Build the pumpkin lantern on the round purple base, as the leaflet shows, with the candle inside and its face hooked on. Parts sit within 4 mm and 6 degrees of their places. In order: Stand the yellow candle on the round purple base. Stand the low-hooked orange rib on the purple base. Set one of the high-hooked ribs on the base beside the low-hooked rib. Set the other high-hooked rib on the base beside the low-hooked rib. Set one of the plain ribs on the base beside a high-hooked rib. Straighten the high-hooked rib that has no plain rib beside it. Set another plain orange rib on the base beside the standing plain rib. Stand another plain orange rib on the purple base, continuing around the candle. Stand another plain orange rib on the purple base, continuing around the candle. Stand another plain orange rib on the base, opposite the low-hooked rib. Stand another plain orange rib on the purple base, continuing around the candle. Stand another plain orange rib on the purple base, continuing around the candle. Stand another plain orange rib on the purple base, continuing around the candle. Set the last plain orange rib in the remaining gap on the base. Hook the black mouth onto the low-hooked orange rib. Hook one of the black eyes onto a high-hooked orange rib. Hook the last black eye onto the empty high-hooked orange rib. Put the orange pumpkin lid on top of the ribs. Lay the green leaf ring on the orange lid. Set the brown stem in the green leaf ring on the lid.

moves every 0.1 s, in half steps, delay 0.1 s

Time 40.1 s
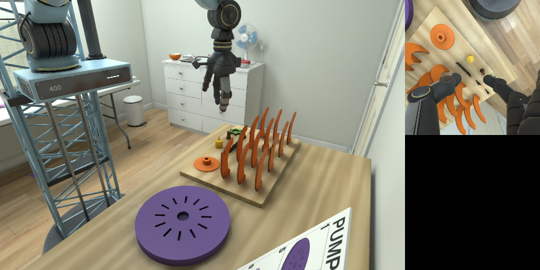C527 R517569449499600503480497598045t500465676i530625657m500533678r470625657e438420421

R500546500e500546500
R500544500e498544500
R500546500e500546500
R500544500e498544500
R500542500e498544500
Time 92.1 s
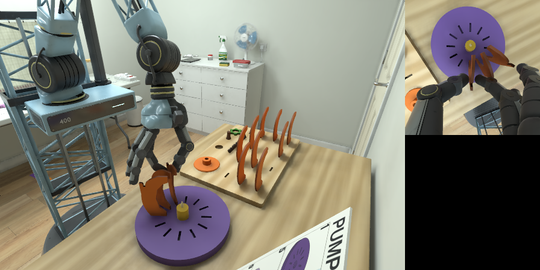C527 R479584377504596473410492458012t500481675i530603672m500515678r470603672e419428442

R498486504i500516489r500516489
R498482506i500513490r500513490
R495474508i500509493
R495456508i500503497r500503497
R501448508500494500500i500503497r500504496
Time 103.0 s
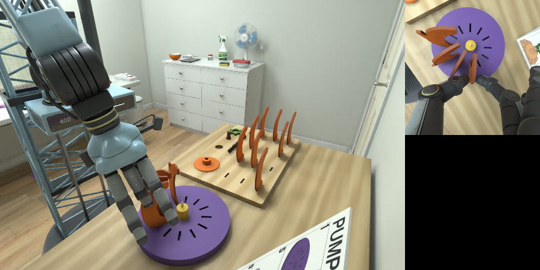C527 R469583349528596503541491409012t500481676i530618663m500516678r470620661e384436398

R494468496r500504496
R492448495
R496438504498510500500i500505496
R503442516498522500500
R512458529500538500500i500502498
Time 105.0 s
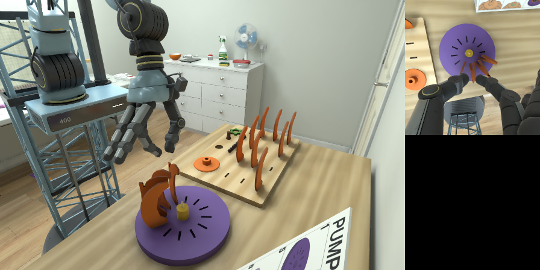C527 R478566372507596473424488436013t500481676i530624657m500516678r470620661e404423442

R514528527500544502500
R509536517500528502500
R503530508
R498518502500504500500
hold
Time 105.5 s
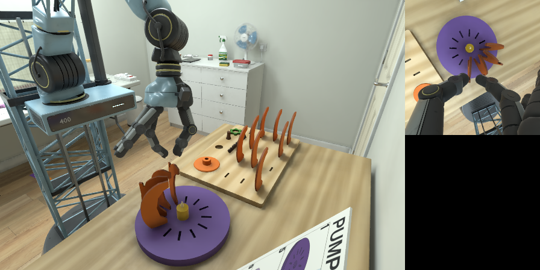C527 R480572377499596472410486458013t500481676i530624657m500516678r470620661e412425442

R500500500500500500500
hold
hold
R500506502t500499500m500502500
R496516506
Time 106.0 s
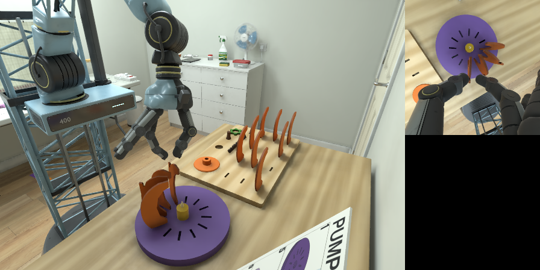C527 R480573377499596472410487458013t500481676i530624657m500517678r470620661e413425442

R493528508502500498500
R493536508
R498536502
R502532496
R502524494
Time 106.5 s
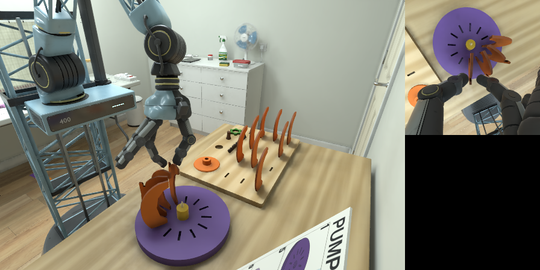C527 R480581378499596473410488458015t500480676i530624657m500518678r470620661e417428440

R500520494
R502512496
hold
hold
R498500500
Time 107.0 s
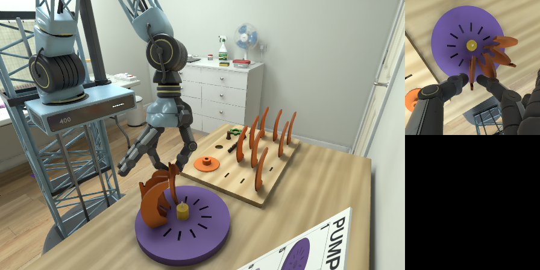C527 R480584377499596473410488458015t500480676i530624657m500518678r470620661e419429439

hold
Rt500503500m500497500
Rt500506500m500495500
Rm500495500
Rt500506500m500495500
Rt500506500m500495500
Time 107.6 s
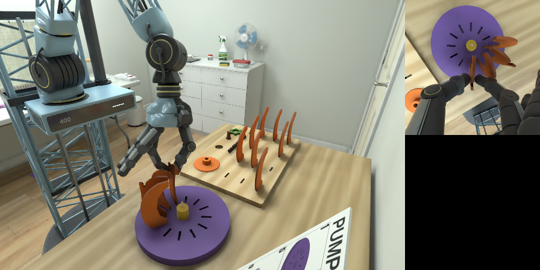C527 R480584377499596473410488458005t500485676i530624657m500513678r470620661e419429439

Rt500506500m500495500
Rt500503498m500495498r500504496
Rt500506496i500495504m500489494r500501499
Rt500510494i500493506m500482491r500497502
Rt500511495i500492506r500494505
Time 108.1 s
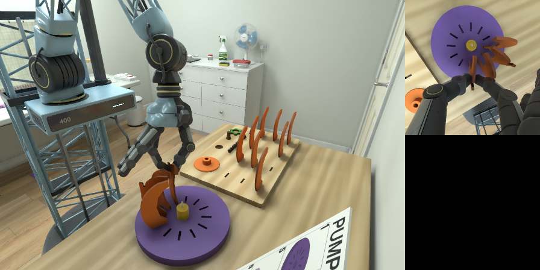C527 R480584377499596473410488458000t500488676i530621660m500511678r470617663e419429439

R498500498500500498500i500492506r500494505
R494500496502500494500i500492506r500496503
R492500495503500492500i500492505r500496502
Ri500492505r500497502
Ri500492505r500497502
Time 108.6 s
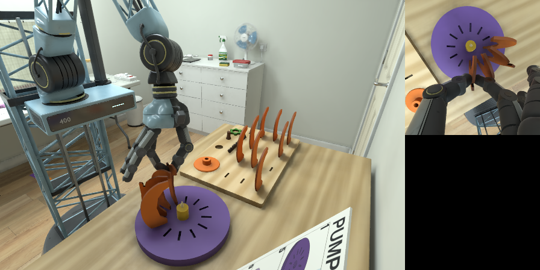C527 R479584376503597474410492458000t500488675i530608669m500511678r470609670e417428438

Ri500492505r500495503
Ri500492505r500497502
Rt500510496i500494503m500485493
Rt500504498i500499500m500493497r500501499
Rt500499500i500505497m500500501r500502499
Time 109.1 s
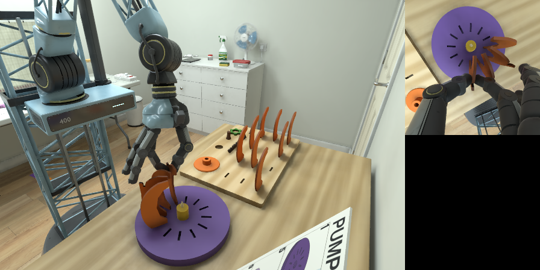C527 R479584377503597474410491458000t500488675i530598675m500511678r470606672e417428438

Rm500501500
Rt500499500i500504498
Rm500501499
Rt500498500m500502500
Rt500496500m500504500
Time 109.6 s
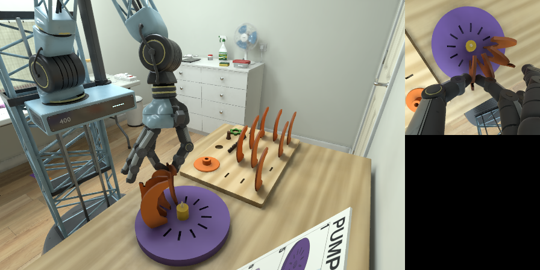C527 R479584377503597474410492458005t500486676i530604672m500514678r470608670e417428438

Rm500503500
Rt500497500i500510494r500506496
Rt500498500i500515490r500510492
R498496502i500515489r500508494
R498490504i500511491r500506495
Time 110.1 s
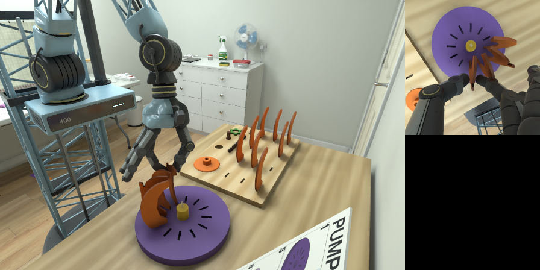C527 R479584377503597474410491458012t500482676i530617663m500516678r470612667e417428438

R498484506i500507494r500513489
R496480506r500512490
R496468506i500502498
R496452506r500505496
R508448507500490500500i500501499r500503497
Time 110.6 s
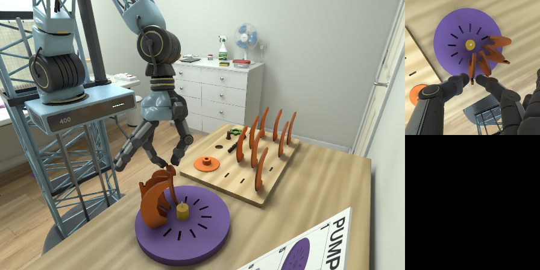C527 R478577378503597474410492458012t500482676i530624657m500516678r470623659e412425441

R522458505502476500500
R542476503502458500500
R560488502500442500500
R570498503500430500500
R572500505500428500500e503514452
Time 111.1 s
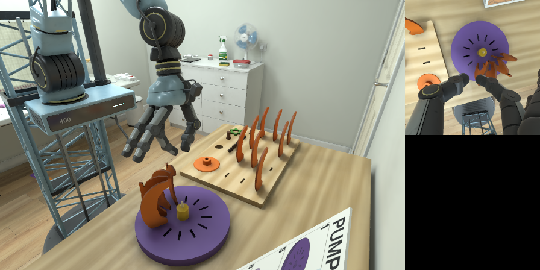C527 R490571379512597477433491426012t500482676i530624657m500516678r470625657e409425438

R570500503500428498500
R570500503500430498500
R572500503502430498500
R574502503502428498500
R572500501502428498500
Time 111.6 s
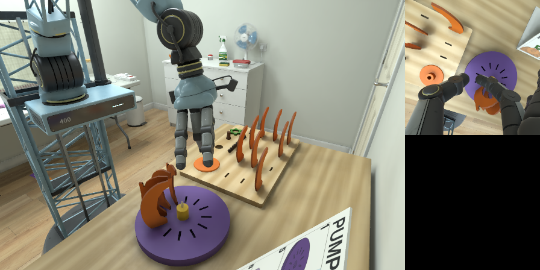C527 R508571380523597489489491401012t500481676i530624657m500516678r470625657e410430423

R572500503500428498500
R574500503500430498500e510546414
R572500503502430498500e514554413
R572500501502430498500e520560413
R574502503502428498500
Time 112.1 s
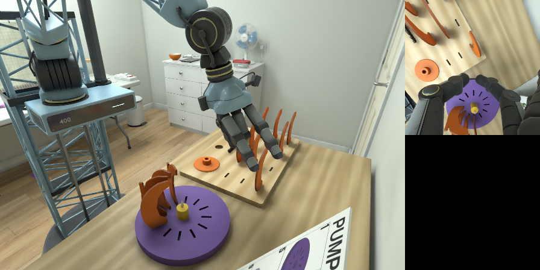C527 R527570381525597505550491414012t500481676i530624657m500516678r470625657e415442403

R570504505500434498500
R560508502500442498500
R542514503500460498500
R522522501500478498500
R508518501
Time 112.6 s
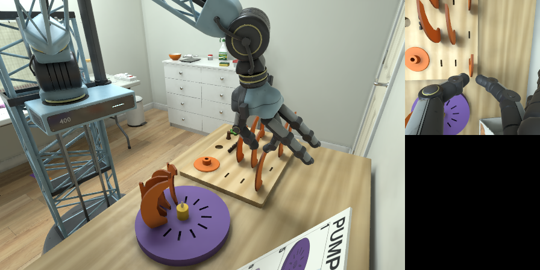C527 R540573382521597515581491443012t500481676i530624657m500516678r470625657e423456390

R500508502
R500502500500500500500
hold
hold
hold
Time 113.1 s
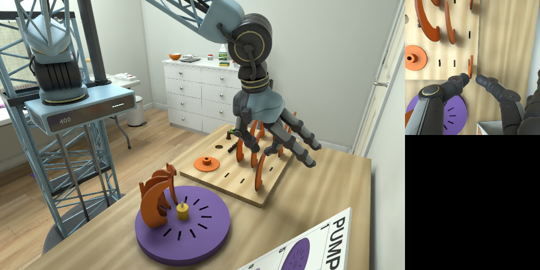C527 R540575382521596515582491444012t500481676i530624657m500516678r470625657e423457390

hold
R498510500t500498500m500502500
R498522500
R498538502m500501500
R500546502
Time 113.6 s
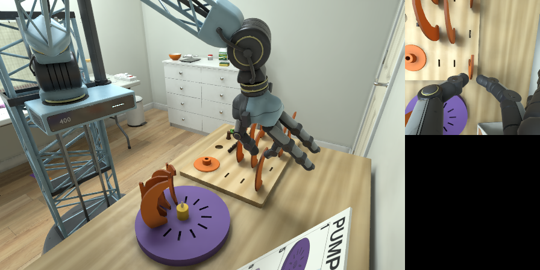C527 R540579382521597515582491443015t500480676i530624657m500518678r470625657e424458389

R500544502500502500500
R500532500
R500516498500500500500
hold
R498500500
